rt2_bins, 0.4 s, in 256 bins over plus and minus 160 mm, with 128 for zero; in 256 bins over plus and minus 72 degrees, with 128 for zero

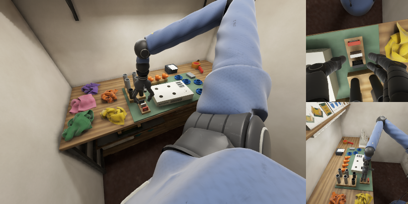R 556 -418 104, 3 6 -100, 58 82 7, 61, tips 0 -43 176, 15 41 178, -15 41 178. Base. Head -46 44. Camera 111 -67 628, 50 -51 -70, -72 -70 0

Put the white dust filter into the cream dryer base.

0 131 125 124 129 128 127 152 128 128 128 128 128 128 128 128 128 128 128 128 128 128
